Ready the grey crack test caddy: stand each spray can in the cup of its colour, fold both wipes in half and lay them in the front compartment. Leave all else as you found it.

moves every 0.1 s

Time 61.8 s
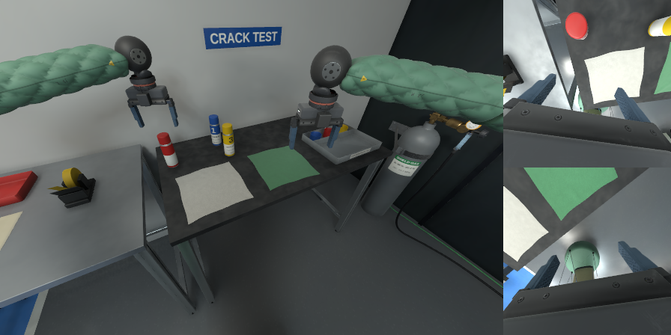C540 R545577366500600500600500506110e661540320 L416575397500600500600500506110e330537305

R500499499 L500499499
R500497499 L501496499
R500492499e497495503 L501491499e503496506
R500485499e498488503 L500485498e503488505
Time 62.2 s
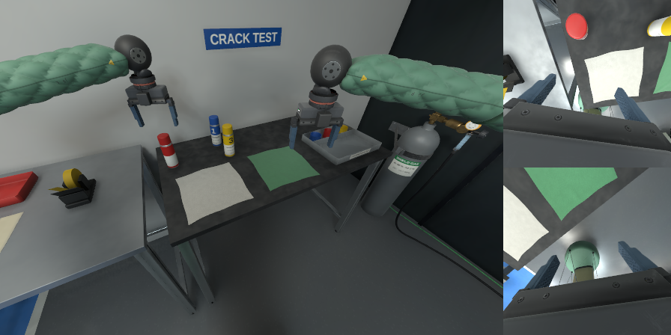C540 R545577366500600500600500506110e661541320 L416575396500600500600500506110e330538305

R500479498e497482503 L500479498e503481505
R500475498e497481503 L500475498e504480506
R500472499e497480504 L501472499e505480506
R500477499e497483504 L501477499e504482506
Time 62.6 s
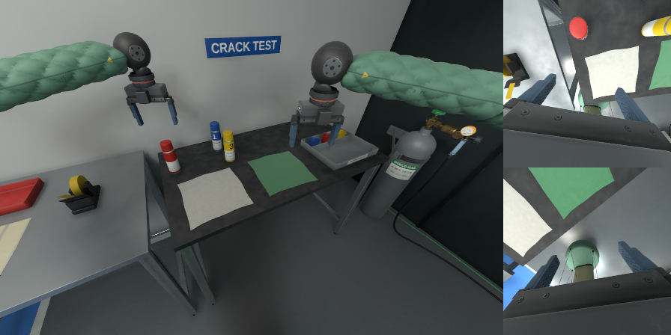C540 R545575366500600500600500506110e661540321 L416573396500600500600500506110e330537305

R501478499e497483504 L500478499e504482506
R501478499e498481503 L500478499e504481505
R500480499e497483503 L500480499e503482505
R500481498e497485504 L500481499e504484506
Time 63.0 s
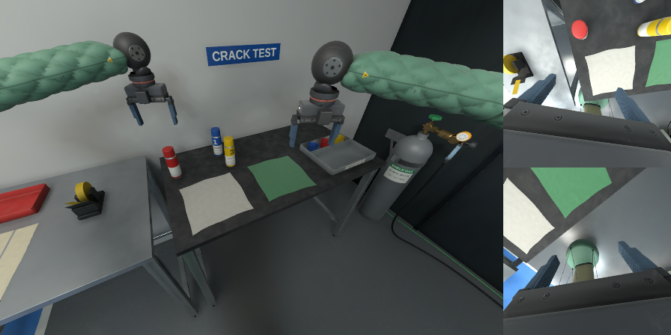C540 R545575365500600500600500506110e661540320 L416573396500600500600500506110e330537305

R500480499e497483504 L500479499e504483506
R500479499e497482504 L501479499e504482506
R500479499e497482504 L501479498e504482506
R500478499e497481504 L500478498e504481506
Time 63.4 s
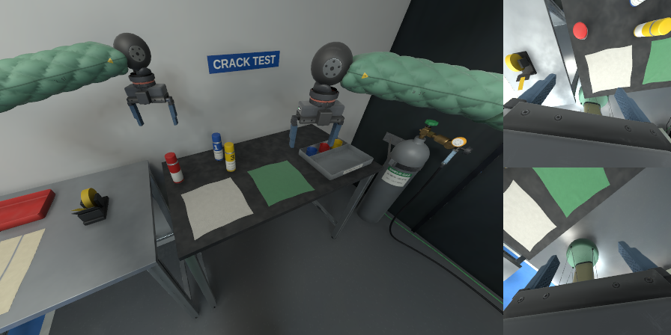C540 R545576365500600500600500506110e661540320 L416573396500600500600500506110e330538305

R500477499e497480503 L500477499e503480506
R500480498e498482503 L500480499e504481506
R501485498e498485503 L501485499e504484506
R501493499e498492503 L501492498
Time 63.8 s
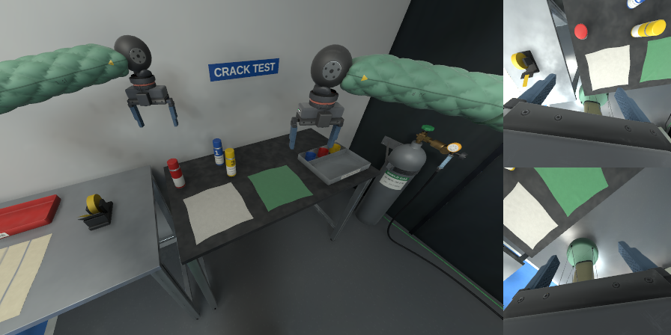C540 R545577365500600500600500506110e662540320 L416575396500600500600500506110e330538305

R500497499e497499504
L500499499
hold
hold
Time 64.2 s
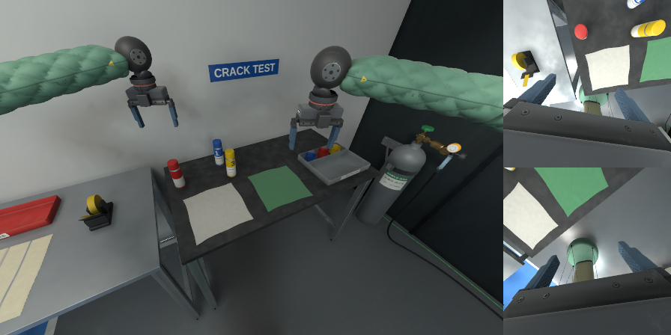C540 R545578365500600500600500506110e662540320 L416575396500600500600500506110e330537305

hold
B501498501
B502494502
B504488505
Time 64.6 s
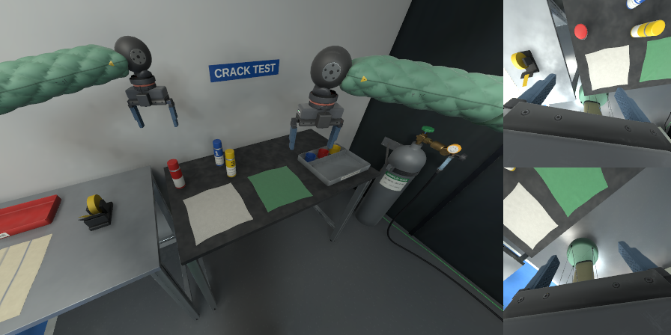C540 R545577365500600500600500506110e662540320 L417575396500600500600500506110e330537305

B506482507
B508476509
B510471511
B512465513
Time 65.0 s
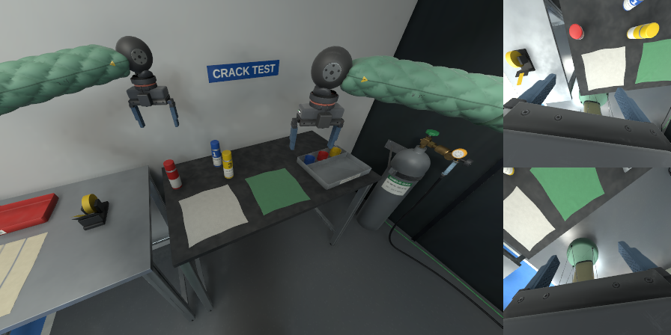C540 R546577366500600500600500506110e661540318 L417575397500600500600500506110e330537306

B513461515
B515457517
B517452519
B518448519
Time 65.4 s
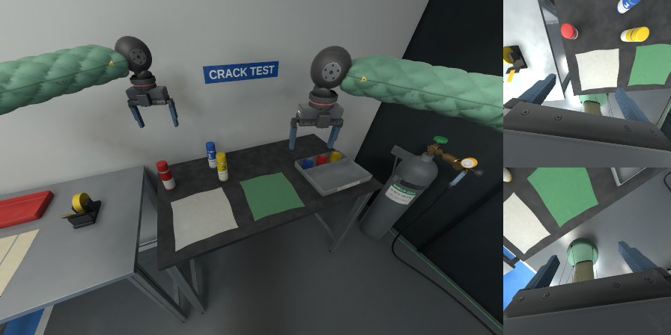C540 R545577365500600500600500506110e660540318 L417575396500600500600500506110e329537305

B519444521
B520443522
B521440523
B522437524
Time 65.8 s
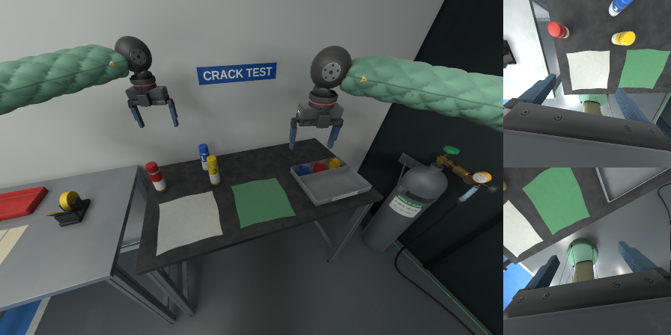C540 R545577365500600500600500506110e659540318 L416575396500600500600500506110e328537305

B522437524
B522437524
B523435525
B523436525
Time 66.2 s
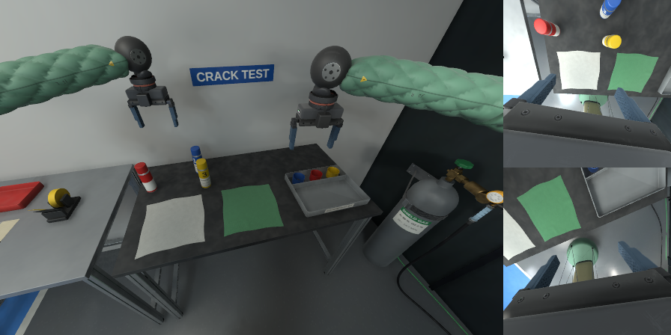C540 R545577365500600500600500506110e662540320 L416575396500600500600500506110e330537305

B523437524
B522438524
B520442522
B520442522
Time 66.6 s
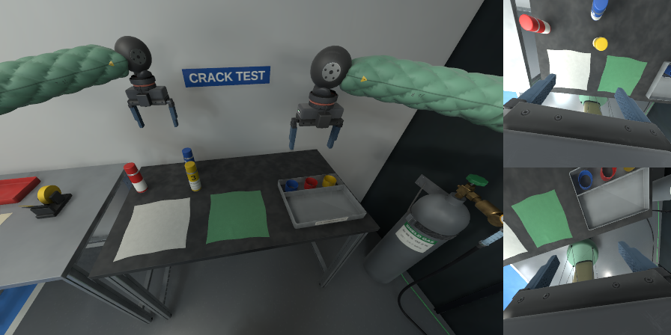C540 R545578365500600500600500506110e659540318 L416575396500600500600500506110e327537305

B519447521
B518448520
B516453518
B515457516
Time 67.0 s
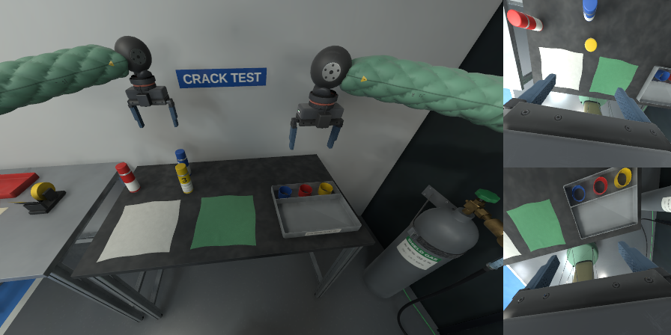C540 R545578365500600500600500506110e659540318 L416575396500600500600500506110e328537305

B513462514
B511467513
B509474511
B508478509
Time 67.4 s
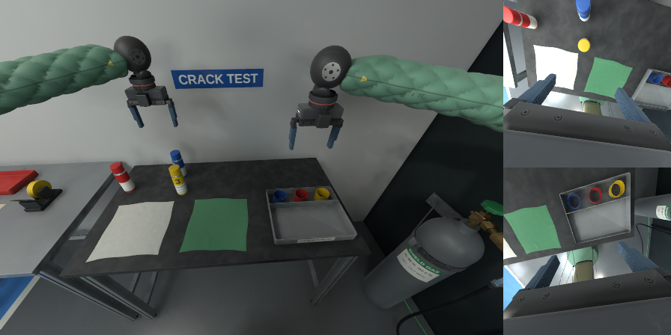C540 R545577365500600500600500506110e660540319 L416575396500600500600500506110e328537304

B506484506
B503490504
B501495502
hold
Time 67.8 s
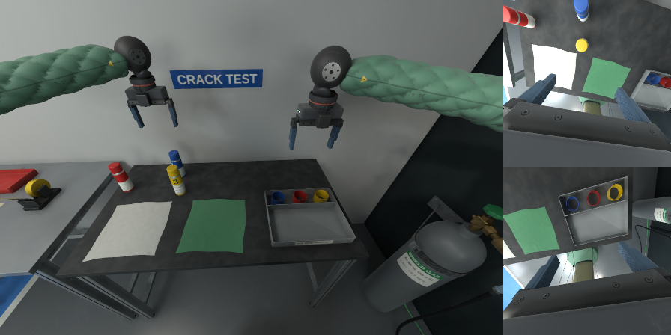C540 R545577365500600500600500506110e661540320 L416575396500600500600500506110e329537304

hold
hold
hold
hold
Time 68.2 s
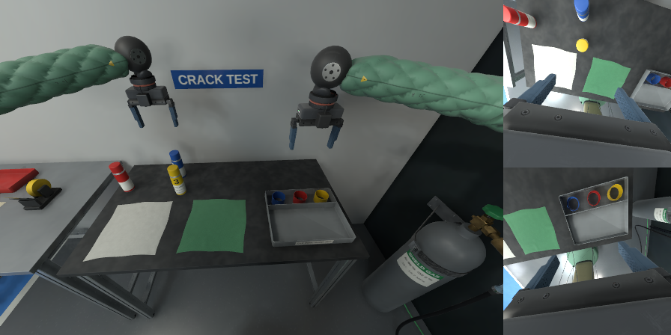C540 R545577365500600500600500506110e662540320 L416575396500600500600500506110e330537305

hold
hold
hold
hold
R507499496
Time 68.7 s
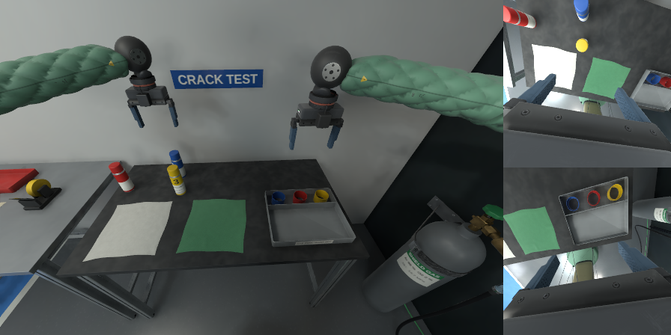C540 R545577365500600500600500506110e662540320 L416575396500600500600500506110e330537305

R516499493
R528499488
R537499484
R545498481
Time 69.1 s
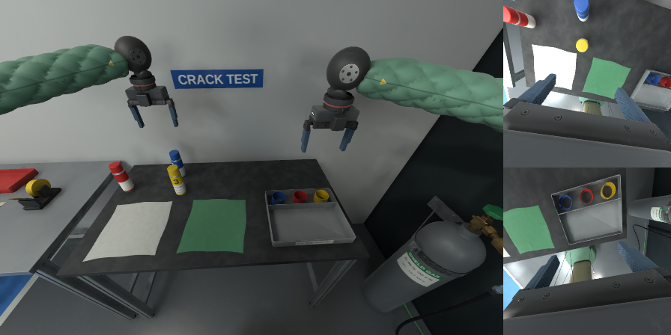C540 R556577361500600500600500506110e670542310 L416575396500600500600500506110e330537304

R549499479e528506456
R549499479
R549499480
R549499480
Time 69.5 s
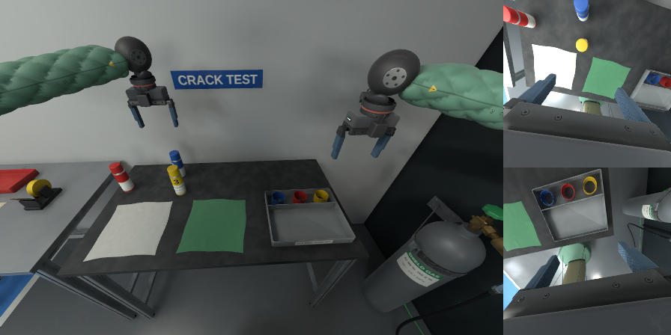C540 R577578353500600500600500506110e683546288 L416575396500600500600500506110e330537305

R548499480
R549498479
R548498480
R544499481
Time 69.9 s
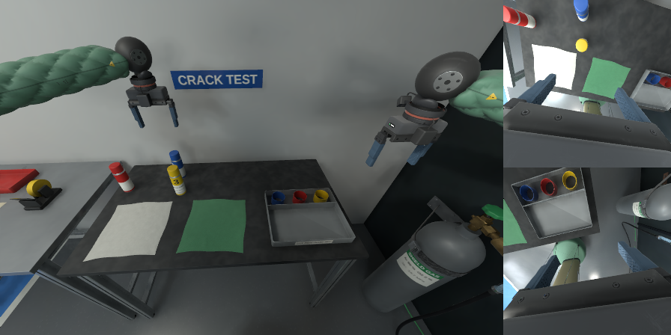C540 R598578345500600500600500506110e691550263 L416575397500600500600500506110e330537305

R538499483
R529498487
R518498492
R509499496
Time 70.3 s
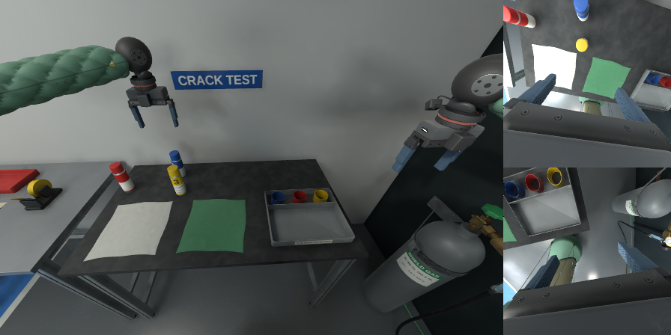C540 R611578340500600500600500506110e693552249 L416575397500600500600500506110e329537306

R502499498
hold
hold
hold
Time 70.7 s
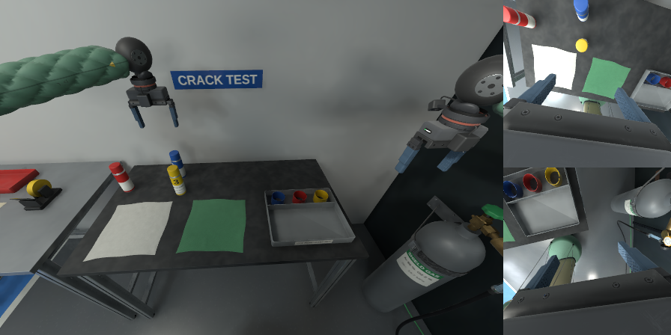C540 R612578339500600500600500506110e694553247 L416575397500600500600500506110e330537306

hold
R499497498
R498496497
hold
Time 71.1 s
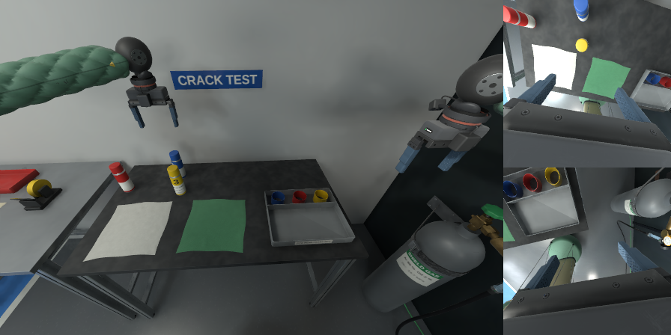C540 R612578339500600500600500506110e694552247 L416575397500600500600500506110e330537306

hold
hold
hold
L501499498500500499500
L503500497500499497500
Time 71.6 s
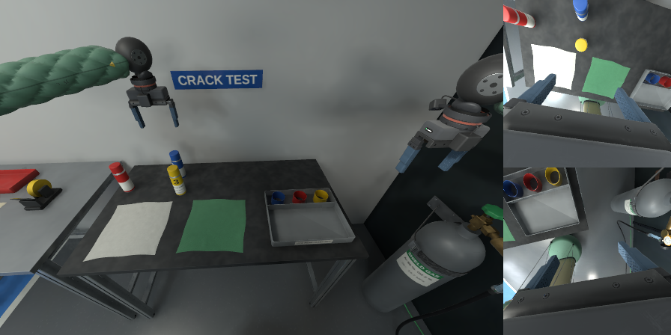C540 R612577339500600500600500506110e694552247 L417575397501600500600499506110e330537306

L505500497499498496500
L507500496499497495500e503501504
L511499495498496493500e502498502
L513498494498495491500e501499501
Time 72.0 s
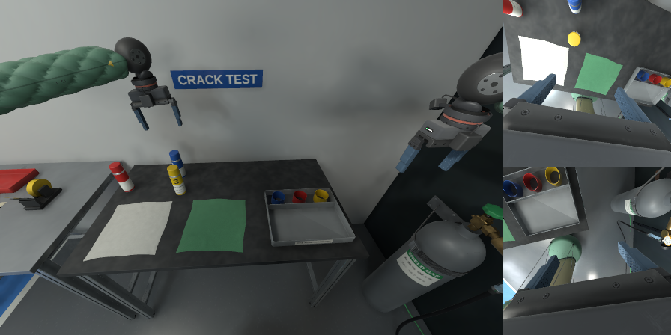C540 R612577339500600500600500506110e694552247 L421575395510599497599490511110e329537305

L515498494498495489500e501502502
L518498493497494487500e500503501
L520496492496492486500e500500500
L522494492494491485500e500500500
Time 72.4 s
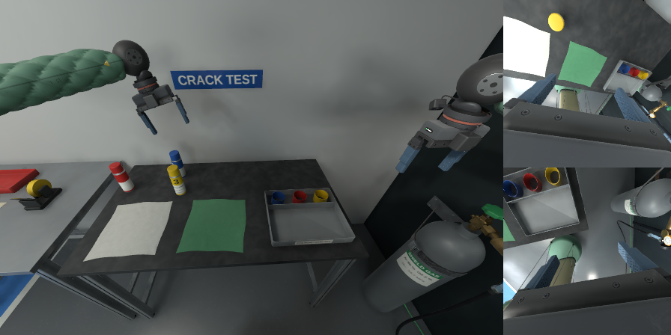C540 R612577339500600500600500506110e694552247 L430574393529596495594473522110e328537304

L523491492494490484500e500501500
L524488492493488483500e499502499
L526485493491487481500e499501499
L526483494490486480500e499502499
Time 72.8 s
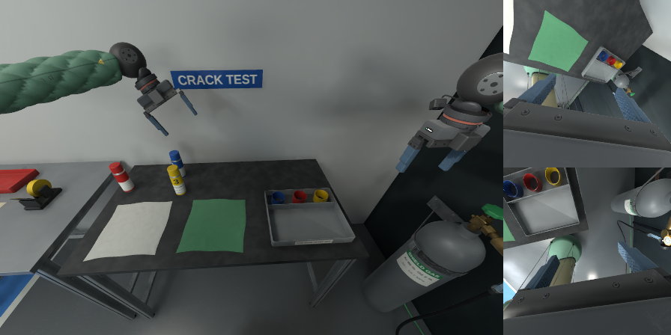C540 R612577339500600500600500506110e694552247 L441569390554584491578454542110e327537302

L526479495488484479500e498503498
L524475497486483478500e499502499
L522471499484482477500e498501497
L519469502482481477500e498502497
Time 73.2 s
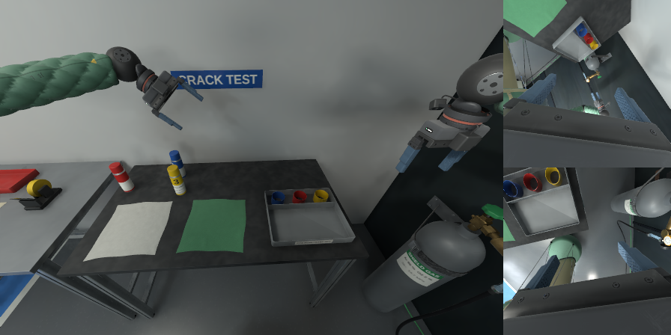C540 R612577339500600500600500506110e694552247 L452559390580560493547447571110e325536299

L515467505481480477500e498502497
L512465509479480476500e497502496
L507464513477479476500e498502497
L502466518475479476500e498502497
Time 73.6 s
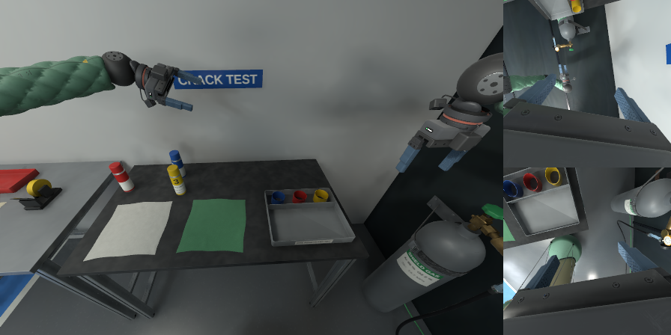C540 R612577339500600500600500506110e694552247 L456544395596529506505466594110e323536295

L496466522472478475500e497503496
L490470525471478476500e497504496
L484474528470479476500e497504496
L478479530468479475500e498503497
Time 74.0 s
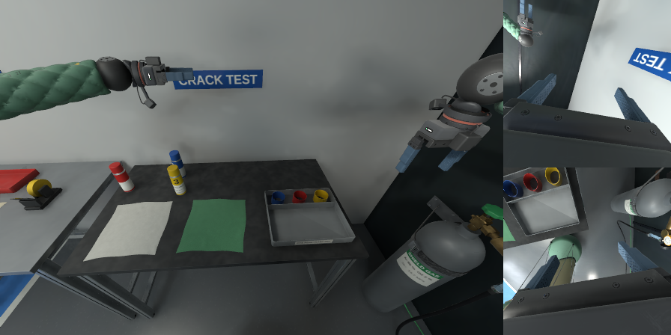C540 R612577339500600500600500506110e694552247 L452532407595502531469516594110e321537292

L473486531467479475500e497503495
L470492531467479475500e496503494
L471497528466480475500e498503497
L475499524464481475500e499498498
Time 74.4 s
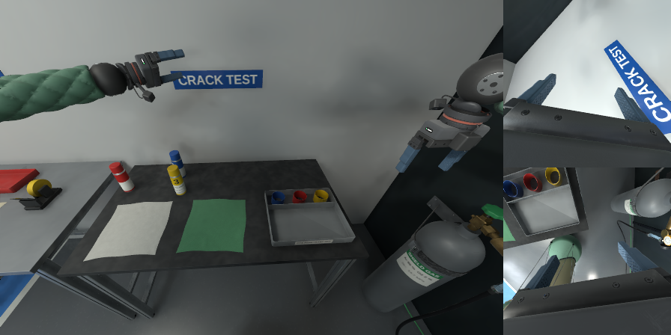C540 R612577339500600500600500506110e694553247 L440530421580493560462571559110e319537288

L481501518464483475500
L488501512465486475500
L494503507464487475500
L498508501464487477500e505490506
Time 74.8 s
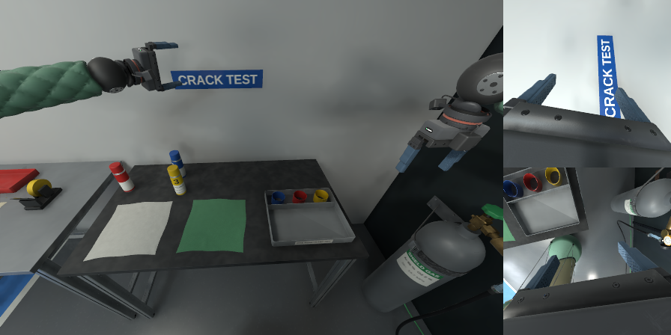C540 R612577339500600500600500506110e694552247 L436532426564504577487599505110e319534287

L499515497463487478500e505493507
L498525496462486479500e506491508
L497540496459484480500
L494555498460482484500
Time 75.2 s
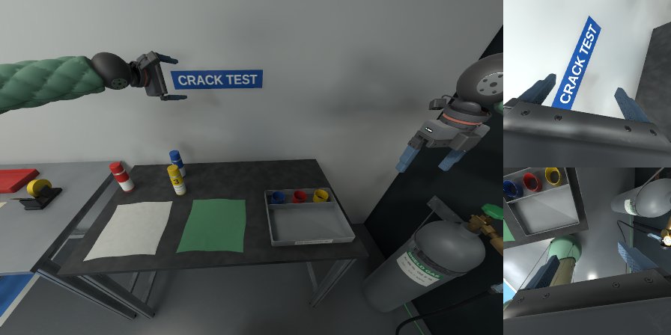C540 R612577339500600500600500506110e694552248 L435546425551534579523583450110e320531289

L492565499461480488500
L490567497464480492500e512502522
L489566491466480494500e512501521
L490562485468479496500
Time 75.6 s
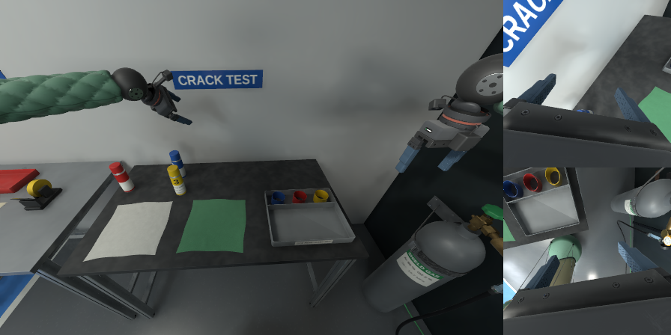C540 R612578339500600500600500506110e694553247 L431576423535568565551545426110e323533295

L489558481469479497500
L490551478472480499500
L489544477474481501500
L488537476476482502500
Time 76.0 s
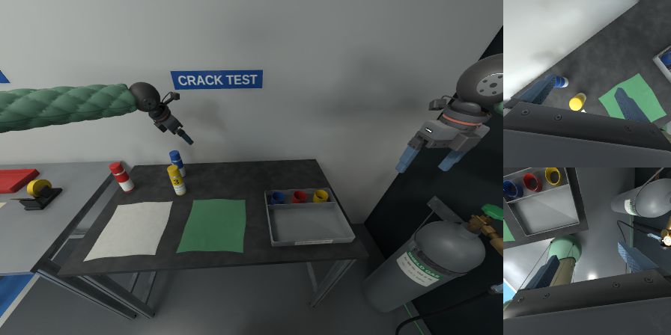C540 R612577339500600500600500506110e694552247 L427597414520590540573514433110e327535301

L486530476479484503500e509507514
L483522478482486504500e506508510
L481514480485488504500e504506507
L480508482487491504500e503506506
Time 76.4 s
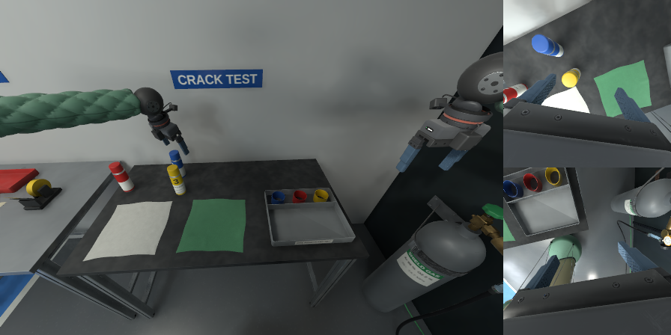C540 R612577339500600500600500506110e694552247 L421605406510597521584503446110e328536303

L480505483489493504500e502505504
L480502485490494504500e501503502
L482500488492495503500e501504502
L485498490494496503500e501503502
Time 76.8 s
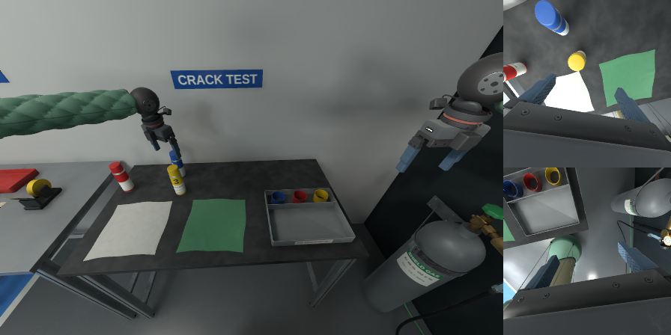C540 R612577339500600500600500506110e694552247 L412607400502600506589500454110e327538302

L488498491495497502500e501502502
L490498493496498502500e502504504
L493498495497498501500e502503504
L496499496
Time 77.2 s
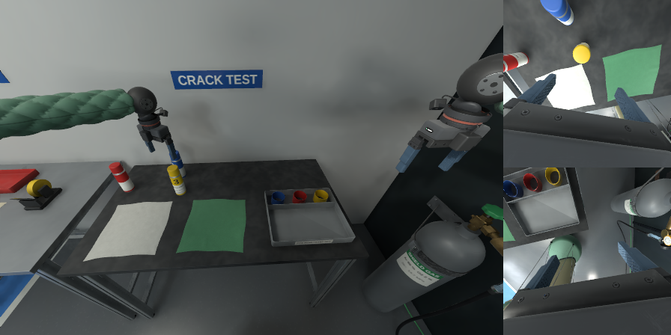C540 R612577339500600500600500506110e694552247 L409607398500600501590500457110e326539301

hold
hold
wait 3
L498498498
hold
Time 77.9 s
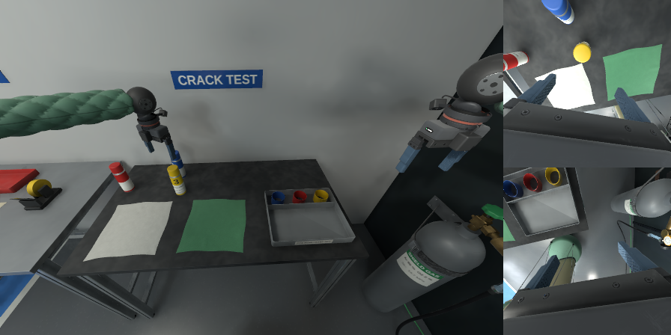C540 R612577339500600500600500506110e694552247 L408607397500600500590500457110e326539301

hold
hold
L499504502500500500475
L499511506
L498521511
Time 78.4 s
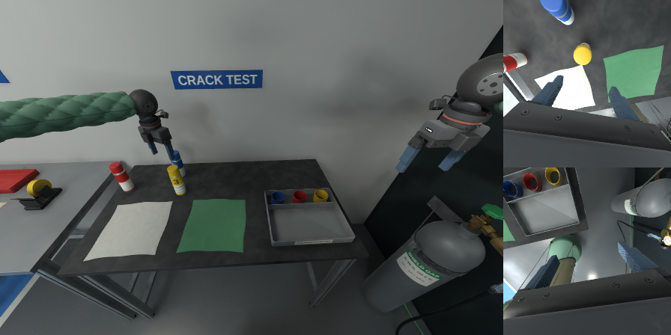C540 R612577339500600500600500506110e694552247 L408611399500600500590500457085e327540302

L498527514500500500500
L498530516e512510518
L498529515
L498523511
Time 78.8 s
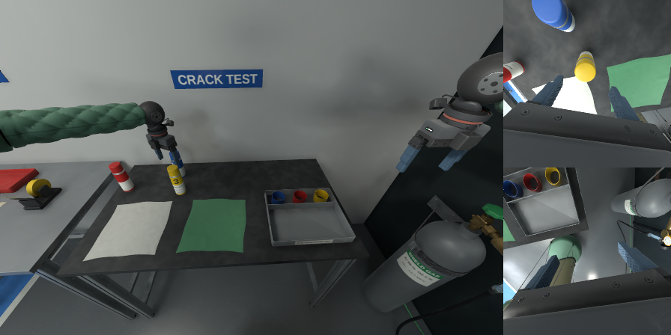C540 R612577339500600500600500506110e694552247 L408622406500600500590500457085e330544307

L498516506500500500500
L499507502
hold
hold
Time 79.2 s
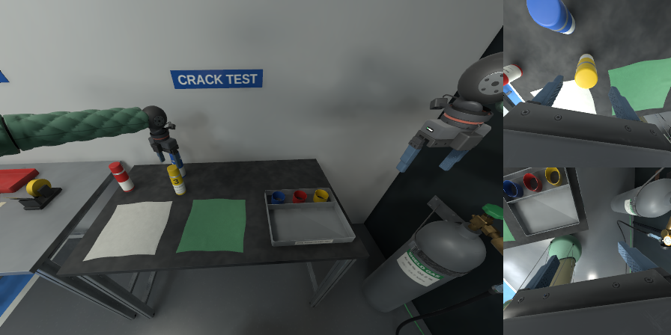C540 R612577339500600500600500506110e694552247 L408627407500600499590500457085e331546309

hold
L499506499
L498515500
L498526500
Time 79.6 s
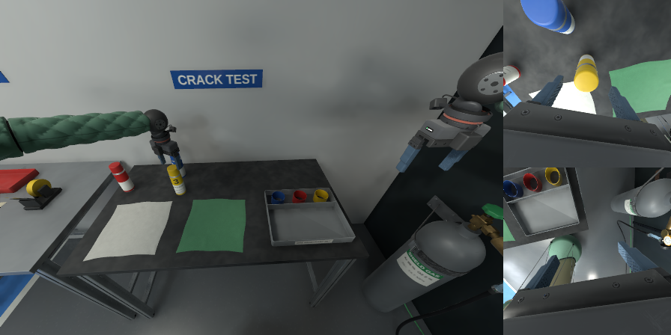C540 R612577339500600500600500506110e694552247 L407631408500600499590500457085e331547310

L499533500501500500500e507513510
Re499499506 L499536499e507514509
L499531499e507513509
L498526498
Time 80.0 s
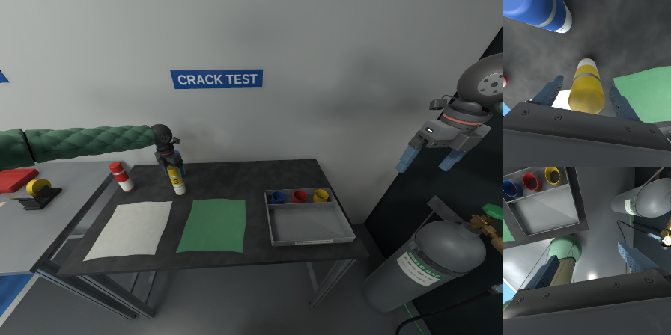C540 R612577339500600500600500506110e694552247 L407646408500600500590500457085e333553312

L499515499
L499508498
hold
hold
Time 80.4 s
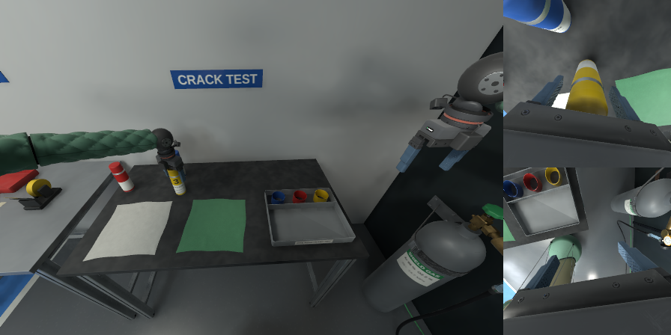C540 R612577339500600500600500506110e694552247 L407649408500600500590500457085e333555312

L499498499500500500460
L499499499500500500460
L499499499500500500460
L499499499500500500460
